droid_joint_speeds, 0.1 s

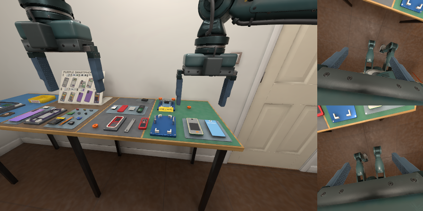R joints 142 23 -110 86 -44 97 -122, 406 -88 1092, 0 0 -100, 0 -100 0, 110. L joints 160 41 -122 94 140 -107 46, 351 224 1143, 0 0 -100, 0 -100 0, 110. Torso joints 247. Base. Camera 120 7 1208, 90 7 -42, 8 -100 0

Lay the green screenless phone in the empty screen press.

[0.01, -0.01, 0.01, 0.01, 0.01, 0.00, 0.02, 0.00, 0.02, 0.02, 0.00, 0.02, 0.00, 0.00, 0.00, 0.00, 0.000, 0.280, -0.009, -0.05]
